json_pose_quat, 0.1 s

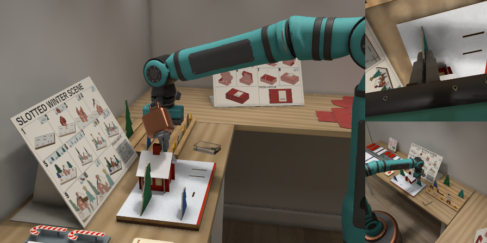R 629 -34 88, -1 0 -100, -97 -25 1, 3. Base. Camera 104 933 548, 41 -85 -33, -90 -43 0
{"arm": {"position": [0.629, -0.034, 0.088], "rotation": [0.003, 0.790, -0.613, -0.002], "gripper": 0.003}, "base": [0.000, 0.000, 0.000]}

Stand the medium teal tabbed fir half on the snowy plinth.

{"arm": {"gripper": 0.008}}
